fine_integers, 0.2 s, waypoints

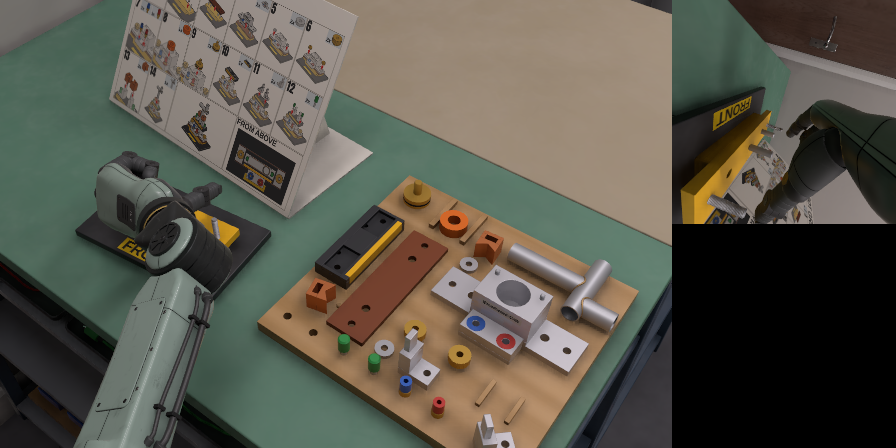R 639 225 101, 91 15 -39, -15 99 3, 78, tips 20 -11 148, 20 120 150, 8 52 89, -14 49 80. Base. Camera 15 -265 819, 64 25 -73, 36 -93 -1
63920,22460,10084,-1302,19716,1236,7810,1964,-1143,14798,1958,11951,14956,815,5203,8932,-1384,4876,7953,0,0,0

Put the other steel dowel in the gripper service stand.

63785,22500,10228,-313,20515,601,6321,1966,-106,14854,1958,10724,14991,815,5205,8944,-1384,4869,7905,1,0,-2
